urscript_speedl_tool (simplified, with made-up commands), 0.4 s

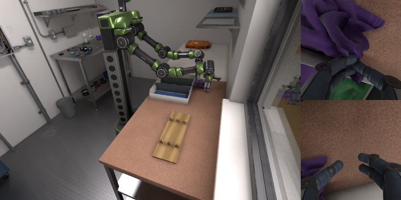R 425 688 1108, 0 100 0, -54 0 -84, 28, tips 0 -23 145, 12 22 146, -12 22 147. L 381 691 1256, 0 100 0, -10 0 -100, 0, tips 0 14 142, 12 3 144, -12 3 143. Base. Camera 768, -4 57 82, 100 6 0

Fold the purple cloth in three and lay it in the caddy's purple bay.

right: speedl(in_tool([-0.001, -0.002, 0.000, 0.00, 0.00, 0.00]), a=5)
right: rq_move(200)
right: set_thumb([0.000, 0.000, 0.000])
right: set_index([0.000, 0.000, 0.000])
right: set_middle([0.000, 0.000, 0.000])
left: speedl(in_tool([-0.093, -0.017, -0.061, 0.00, 0.00, 0.26]), a=5)
left: rq_move(255)
left: set_thumb([0.000, 0.000, 0.000])
left: set_index([0.000, 0.000, 0.000])
left: set_middle([0.000, 0.000, 0.000])
set_base([0.000, 0.000, 0.000])
